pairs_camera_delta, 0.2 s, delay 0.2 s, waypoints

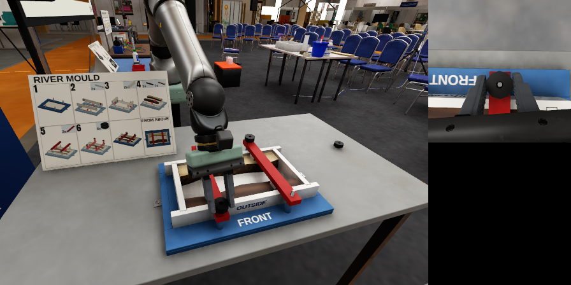R 15 130 430, 14 98 11, -93 17 -33, 33. Base. Camera 437, 3 -85 -53

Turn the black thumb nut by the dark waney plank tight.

position x=+0 y=+1 z=+2 rotation rx=-1.2 ry=+43.0 rz=+26.5 grip=-10 | base forward=+0 left=+0 turn_left=+0.0
